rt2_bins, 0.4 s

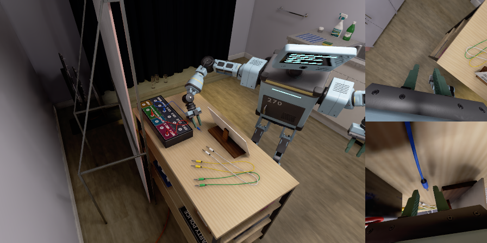R 392 -461 36, 23 60 -76, -93 36 0, 33. L 449 373 355, 26 0 -97, 0 -100 0, 33. Base. Camera 1395 109 1086, -61 -43 -66, -58 82 0

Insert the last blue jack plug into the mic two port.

0 128 129 120 128 128 128 179 128 128 128 128 128 128 178 128 128 128
